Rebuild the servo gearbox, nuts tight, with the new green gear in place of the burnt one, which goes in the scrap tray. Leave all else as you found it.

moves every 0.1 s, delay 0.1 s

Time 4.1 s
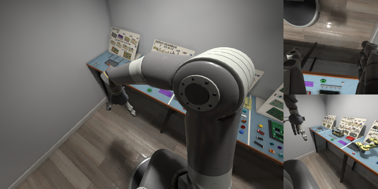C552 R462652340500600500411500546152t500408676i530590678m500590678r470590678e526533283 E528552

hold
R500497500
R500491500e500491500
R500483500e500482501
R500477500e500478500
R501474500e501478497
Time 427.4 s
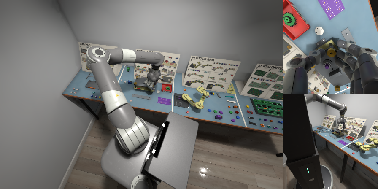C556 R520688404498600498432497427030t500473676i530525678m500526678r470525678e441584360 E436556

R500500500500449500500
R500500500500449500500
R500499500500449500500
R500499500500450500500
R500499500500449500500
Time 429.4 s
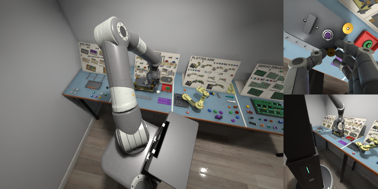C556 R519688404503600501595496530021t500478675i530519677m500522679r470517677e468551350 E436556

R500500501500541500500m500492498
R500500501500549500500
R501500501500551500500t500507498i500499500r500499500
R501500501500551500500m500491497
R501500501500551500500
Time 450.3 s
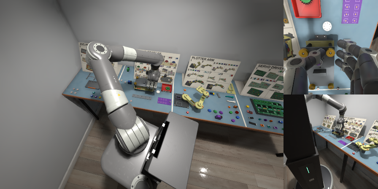C556 R519688404499600497485497401029t500473676i530525678m500526678r470525678e444577359 E436556

R500500500500450499500
R499500500499449500500
R499500500499449500500
R500500500500449500500t500498501
R500500499500449500500
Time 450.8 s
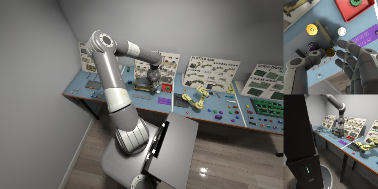C556 R519688404503600498574496433029t500474675i530525678m500526678r470525678e452564355 E436556

R500500499500449500500t500503501i500496500m500496500r500497501
R499500500500449500500t500505500i500495500m500495500r500496500
R498500499500453500500t500505500m500495500r500495500
R498500499500472500500t500505500i500495500m500495500r500495500
R499500500500491500500t500501500i500499500m500499500r500499500
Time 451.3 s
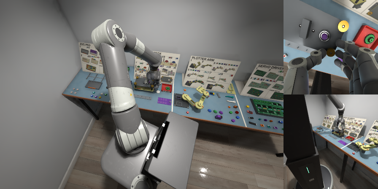C556 R519688404503600501597497523022t500477676i530521678m500522678r470521678e465553351 E436556

Rt500503499i500499500m500497499
Rt500506497i500498499m500495498r500498499
R500500500500504500500t500510496i500496498m500492497r500496498
R500500501500523500500
R500500501500543500500t500510497i500497499m500491497r500496499
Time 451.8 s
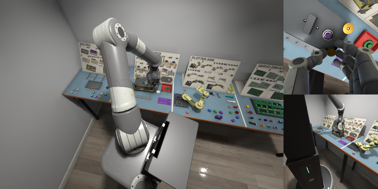C556 R519688404503600501596497529020t500479675i530517677m500522678r470518677e466553351 E436556

R501500501500551500500
R501500501500552500500
R501500501500552500500i500498500m500490497
R502500501500552500500m500489497r500499500
R502500500500552499500
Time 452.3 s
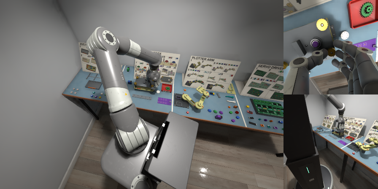C556 R519688404502600498580497441019t500481675i530514676m500523678r470514676e454563355 E436556

R502500500500552500500t500509497
R501501499500552500500
R501501499500552500500
R501501499500553500500
R502502499500553500500
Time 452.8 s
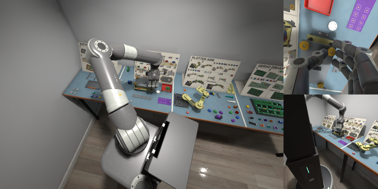C556 R519688405500600497493497400018t500481675i530513676m500522679r470514676e444576358 E436556

R501502499499552501500t500505498i500501500
R500503499500548501500t500501500i500503501m500492498r500503501
R500503499500530500500e493520503
hold
hold
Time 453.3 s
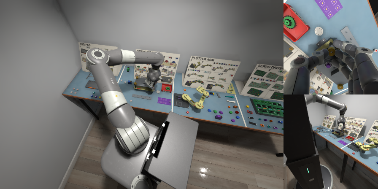C556 R520687405498600499420497440016t500482675i530515677m500521678r470515677e439589361 E436556

hold
R500500500500500500500
hold
Rt500501500
hold
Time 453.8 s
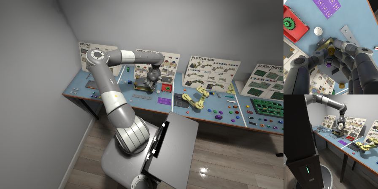C556 R519687405498600499419497442015t500482675i530516677m500520678r470516677e438589360 E436556

R500500500500500500500
hold
hold
Rt500502499
R500500500
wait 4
Rt500501500m500498499
Rt500500501m500499500
Rt500498500i500502500m500501500r500502500
Rt500497500i500503500m500503500r500503500
Rt500495500i500505500m500504500r500505500
Rt500493500i500507500m500507500r500506500
Rt500493500r500506500
Ri500505501m500503500r500504501
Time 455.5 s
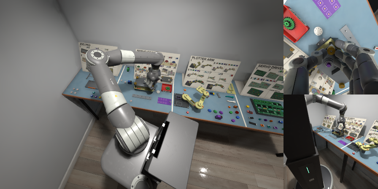C556 R519687405498600499419497442021t500478675i530520677m500523678r470521677e438589360 E436556

Rt500497501r500503501
hold
R501498500
R502494499500499500500
R506490498500489500500t500493500i500507500m500506500r500507500
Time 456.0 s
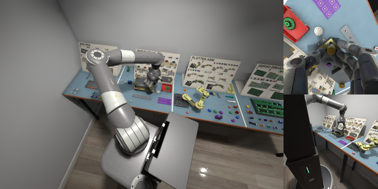C556 R519686405498600499419497442030t500473676i530525678m500526678r470525678e438589360 E436556

R515488498499471500500
R522490499499457500500
R525495500500452500500
R524502500500452500500
R522511500500455500500
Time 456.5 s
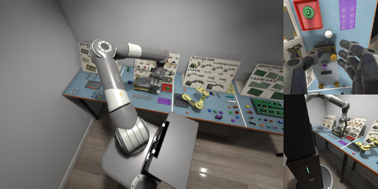C556 R529682404499600497473497404042t500466676i530532678m500532678r470532678e449577361 E436556

R516524500500466500500
R508537500500484500500
R501538500
R499528499501500499500
R500516499
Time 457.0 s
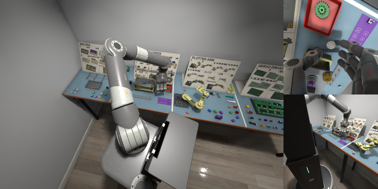C556 R535698404500600496514496401043t500466676i530532678m500532678r470532678e460579366 E436556

R500506499
hold
R499500500
hold
R500500500
R500501500
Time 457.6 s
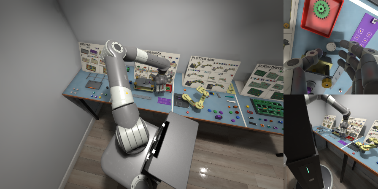C556 R535700404501600497514497401043t500466676i530532678m500532678r470532678e459581367 E436556

R500506500
R500511500
R500516500
R500519500
R500517499
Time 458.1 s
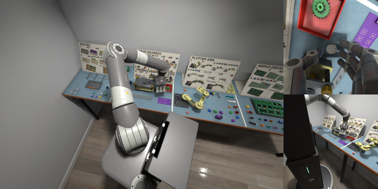C556 R535706405501600497514497401043t500466676i530532678m500532678r470532678e460584368 E436556

R500513500t500504500i500497500m500497500r500497500
R500507500t500512500i500489500m500488500r500488500
Rt500512500i500488500
Rt500505500i500497500m500497500r500497500
Rt500505498i500501499m500498498r500501499
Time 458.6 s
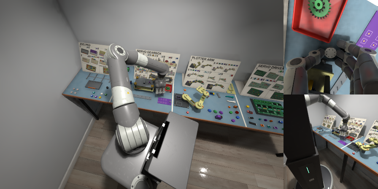C556 R535710405501600497514497401030t500472677i530522678m500525679r470522678e461588369 E436556

Rt500510496i500500499m500495498r500499499
Rt500514494i500496498m500492497r500495498
R500495500t500512496
R500488500t500511497i500495499m500488497r500495499
R500485500m500486496
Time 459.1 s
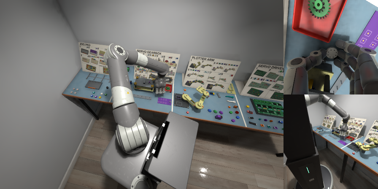C556 R535709404501600497514497401029t500477674i530521676m500529679r470520676e460587369 E436556

R500485499i500497500m500484496
R500490500i500498500m500483496r500498500
Rt500509497i500498500
hold
hold
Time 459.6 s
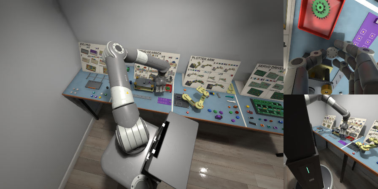C556 R535704404501600497514497401028t500477675i530517676m500529679r470516676e460583368 E436556

R500492499
R500482500
R500467500
R499455500499498500500
R494456502499485500500t500510497i500499500m500482495r500499500
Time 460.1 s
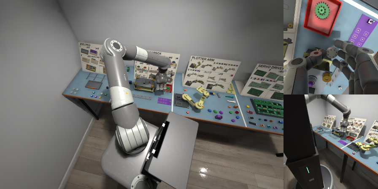C556 R535693404501600497514497401028t500477675i530516676m500529679r470516676e459579365 E436556

R490465505499469500500
R486478507498457500500
R483489507498450499500
R483496507499448499500
R482498507499448499500
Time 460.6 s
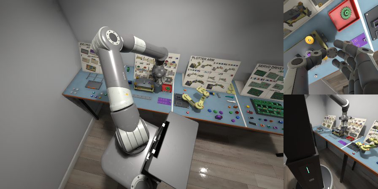C556 R528680407504600497576495435028t500477675i530515676m500528679r470515676e459562356 E436556

R483499507499448499500
R482500507499448499500
R483500507500448498500
R483500507501448499500
R483500506501448499500
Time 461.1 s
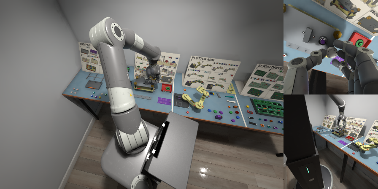C556 R519680411508600502595491530028t500477675i530515676m500528679r470515676e464552349 E436556

R484500506501451499500
R488504505501464499500
R493508502500479500500
R497506501500491500500
hold
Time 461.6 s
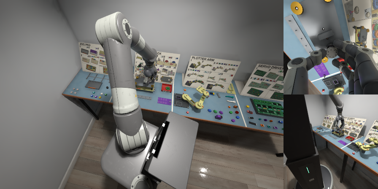C556 R512682414506599508555490583028t500477675i530515676m500528679r470515676e472546345 E436556

R500500499
R500500499500500501500
hold
hold
R500500500t500512496i500499499m500480493r500498499
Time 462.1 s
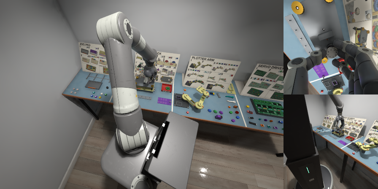C556 R512682414505600508554490583028t500477675i530515676m500528679r470515676e472546345 E436556

R500502500t500514496i500498499
R501504501
R501505501
R500505500i500499500m500479493r500499500
R499505499i500499500m500478493
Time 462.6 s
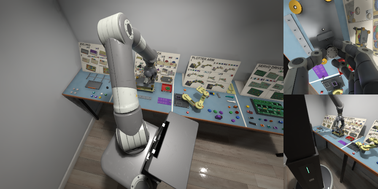C556 R513684414505599508554490583028t500478675i530514675m500529679r470514675e473547346 E436556

R499506499
R500507500
R500508500
R499509499
R500510499
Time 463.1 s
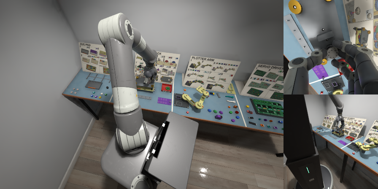C556 R513684415505599509554490583027t500479675i530513675m500530679r470513675e473547347 E436556

R500511500t500515494m500481496
R500511500
R500509500
hold
R501505501
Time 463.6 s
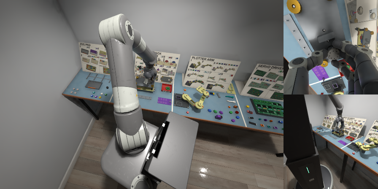C556 R512687414505599509554490583025t500482673i530513675m500530680r470513675e473548348 E436556

hold
hold
hold
hold
R501502501
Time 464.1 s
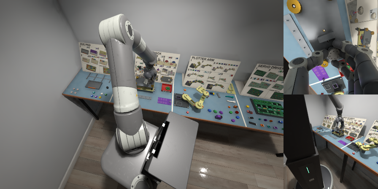C556 R512687414505599509554490583024t500482673i530513675m500529680r470513675e473548348 E436556

R501500501
R501499501t500511496m500481494
R501498501
R501496500
R500496500
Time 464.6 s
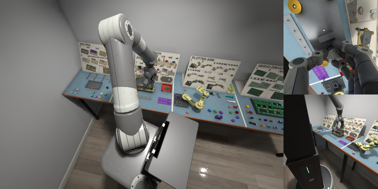C556 R512686414505600508554490583024t500482673i530513675m500529680r470513675e473548348 E436556

R500497500
hold
hold
R500500500
hold
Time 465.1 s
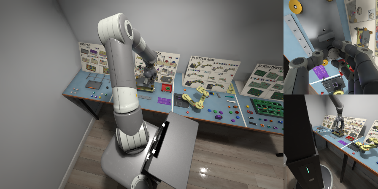C556 R512685414505599508554490583024t500482673i530513675m500529680r470513675e473547347 E436556

R500498500
R500496500
R500495500
R500495501
R500495501500500499500
R500496500
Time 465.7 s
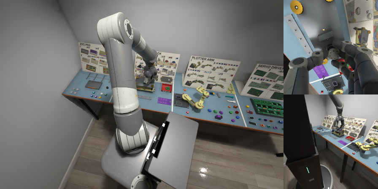C556 R512683414505599509554490583024t500482673i530513675m500529680r470513675e473546346 E436556

hold
R501499500
hold
hold
hold
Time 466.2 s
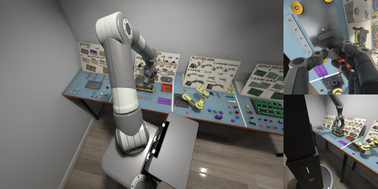C556 R512682414506599509554489583024t500482673i530513675m500529680r470513675e472546345 E436556

R500502499
R499504498
R498505497
R498504498
R499504499
R500504500501500501500t500511497i500499500m500480494r500499500
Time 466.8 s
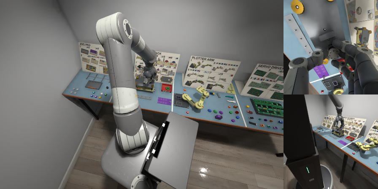C556 R512684413506599508554489583024t500482673i530513675m500529680r470513675e472546346 E436556

R500504500
R500503499500500500500
R499503499
R499503500t500512496i500499500m500479494r500499500
hold
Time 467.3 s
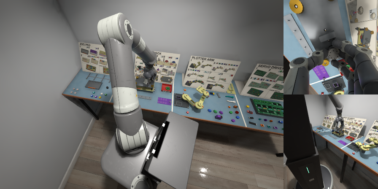C556 R512686413506599509554489583024t500482674i530512675m500529680r470512675e473547347 E436556

hold
R500500500
hold
Rt500510496
Rt500510497m500479494
Rt500509497i500501501r500501501
Rm500480494
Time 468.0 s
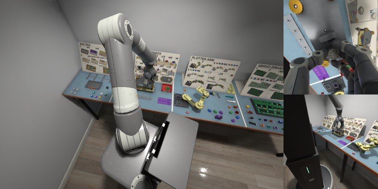C556 R512686413506599509554489583024t500482675i530511675m500529680r470511675e473547347 E436556

Rt500507497m500485496
Rt500503499i500499499m500495499r500499499
Rt500499500i500500499m500501500r500500499
Rt500498500i500502499m500502500r500502499
Rt500497500i500504500m500503500r500504500
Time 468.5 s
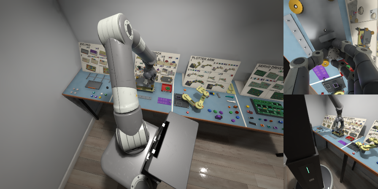C556 R512686413506599509554489583026t500481675i530512675m500530680r470512675e473547347 E436556

Rt500496500i500505501m500504500r500505501
Rt500486500i500515502m500509498r500515502
Ri500515502m500505498r500515502
Ri500513502m500500498r500513502
Rt500495500i500507501m500495499r500507501
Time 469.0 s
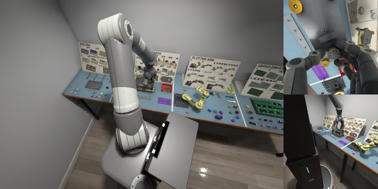C556 R512686413506599509554489583044t500471675i530524677m500538679r470524677e473547347 E436556

Rt500498501m500495500r500504501
R501499501498500501500m500496500
R502497503497500502500
R503497503496500503500i500501501
R503497502496500502500t500504500i500497501m500496500r500496500
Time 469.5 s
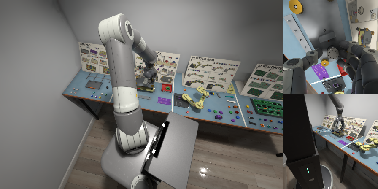C556 R512686414504600507554492584044t500465676i530531677m500533678r470532678e473548348 E436556

R502498501498500501500t500513500i500489500m500488500r500488500
R500499501i500488500m500488500r500488500
Rt500502500i500499500m500499500r500499500
Rt500505497i500499499m500497498r500500499
Rt500514493i500495497m500491496r500496497
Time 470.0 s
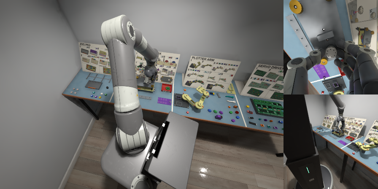C556 R513685414502600503555496584030t500473677i530522678m500527679r470522678e474549349 E436556

Rt500524490i500488496m500485495r500489496
Rt500521491
Rt500519493i500492498m500480494r500492498
Rt500516494m500476493r500495499
Ri500497499m500474492
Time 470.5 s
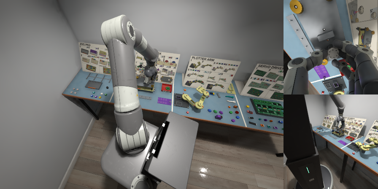C556 R513685414502600503555496584027t500481673i530513674m500531679r470513674e475549349 E436556

Rt500516494r500498500
hold
Rt500518494i500498500m500473492r500498500
R499501499504500498500t500519492m500472491r500498499
R498502497507500496500i500497500r500497499
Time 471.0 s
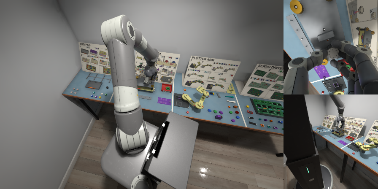C556 R513685414502600503555496584027t500481674i530510674m500531679r470510674e475549349 E436556

R498502497506500496500t500520491m500471490
R499503498t500520492m500470490
R500503500501500499500i500498499r500499500
R500504499
R500505500
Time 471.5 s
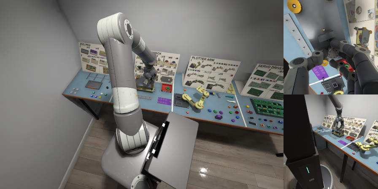C556 R512686414507599511554487583026t500482674i530507673m500531679r470507673e473546346 E436556

R500506500
R500507500t500518493
R500508500
R500509500t500517493i500501500
R500510500t500521490m500475493
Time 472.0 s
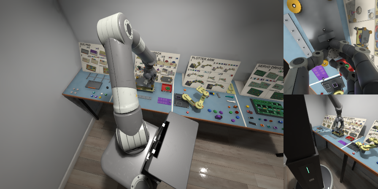C556 R512686414507599512554486583026t500482673i530506673m500532679r470507673e473546347 E436556

hold
hold
hold
hold
R500506501
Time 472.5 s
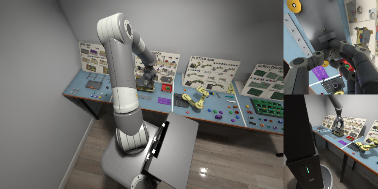C556 R512687414507599512554486583026t500485672i530507673m500534680r470507673e473547347 E436556

R500504501
R501503501
R501501501t500519492i500499500m500471492
R500500501
R500498500
